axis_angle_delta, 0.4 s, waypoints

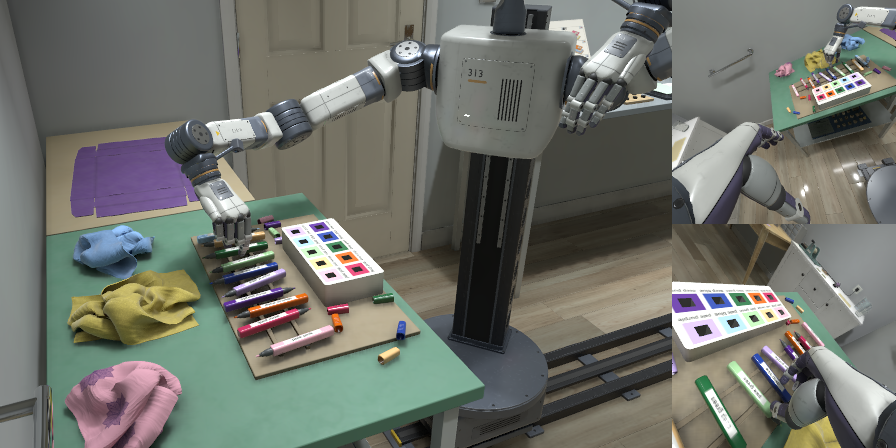R 639 -386 877, 1 -2 -100, 30 95 -2, 15, tips 15 26 125, 15 68 126, 6 44 74, -10 40 66, -21 39 59. L 412 212 1162, -19 -9 -98, -87 47 12, 96, tips 15 12 123, 21 -106 124, 4 -106 125, -13 -107 122, -28 -104 102. Base. Camera 1511 245 1456, -81 -38 -45, -42 91 0

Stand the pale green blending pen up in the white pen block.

right position: 0.2 -2.0 -2.2; rotation: 0.29 0.48 -0.83 19.7; gripper: 1.5; thumb: 0.0 0.0 0.0; index: 0.0 0.1 0.0; middle: 0.0 0.0 -0.1; ring: 0.0 0.0 -0.1; little: 0.0 0.0 0.0
left position: 0.0 0.0 0.0
base: 0.0 0.0 0.0
